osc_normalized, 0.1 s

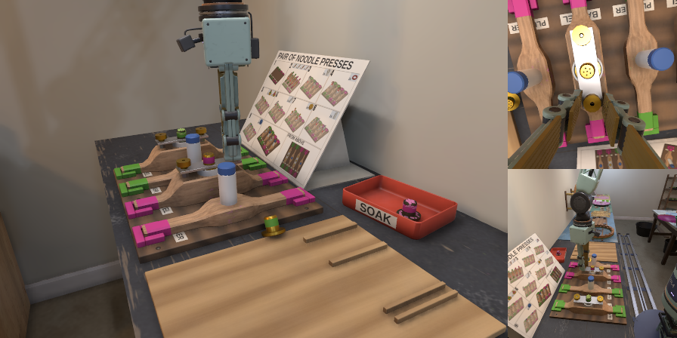R 649 -34 100, 0 0 -100, 29 96 0, 35. Camera 398 -697 329, 38 85 -37, 90 -42 -3

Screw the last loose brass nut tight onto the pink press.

[0.000, 0.000, 0.000, 0.000, 0.000, 0.000, 0.82]
